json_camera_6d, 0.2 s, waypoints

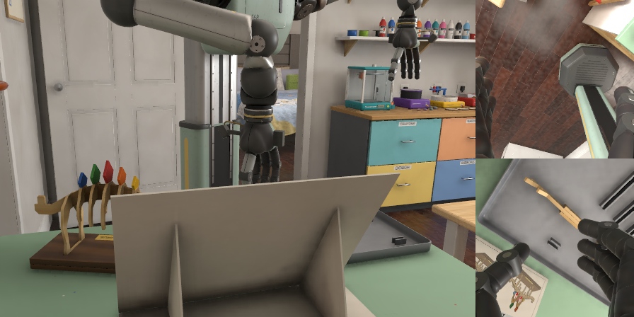R 41 64 914, -1 96 28, 45 -24 86, 51, tips 0 -36 144, 23 33 146, 0 32 146, -23 32 146. L 536 -273 1381, -1 97 25, -69 17 -70, 126, tips 0 76 145, 23 -74 147, 0 -74 147, -23 -74 147. Base. Camera 439, 1 -97 -25
{"right": {"position": [0.041, 0.064, 0.914], "rotation": [-0.891, -0.133, 0.433, 0.453, -0.241, 0.858], "gripper": 0.051, "thumb": [0.000, -0.036, 0.144], "index": [0.023, 0.033, 0.146], "middle": [0.000, 0.032, 0.146], "ring": [-0.023, 0.032, 0.146]}, "left": {"position": [0.536, -0.273, 1.381], "rotation": [0.725, 0.181, -0.665, -0.689, 0.170, -0.705], "gripper": 0.126, "thumb": [0.000, 0.076, 0.145], "index": [0.023, -0.074, 0.147], "middle": [0.000, -0.074, 0.147], "ring": [-0.023, -0.074, 0.147]}, "base": [0.000, 0.000, 0.000]}

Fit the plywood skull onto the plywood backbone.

{"right": {"position": [0.091, 0.072, 0.928], "rotation": [-0.867, -0.138, 0.479, 0.499, -0.225, 0.837], "gripper": 0.053, "thumb": [0.000, -0.037, 0.145], "index": [0.023, 0.035, 0.146], "middle": [0.000, 0.035, 0.147], "ring": [-0.023, 0.035, 0.147]}, "left": {"position": [0.536, -0.273, 1.381], "rotation": [0.725, 0.180, -0.665, -0.689, 0.169, -0.705], "gripper": 0.126, "thumb": [0.000, 0.076, 0.145], "index": [0.023, -0.074, 0.147], "middle": [0.000, -0.074, 0.147], "ring": [-0.023, -0.074, 0.147]}, "base": [0.000, 0.000, 0.000]}
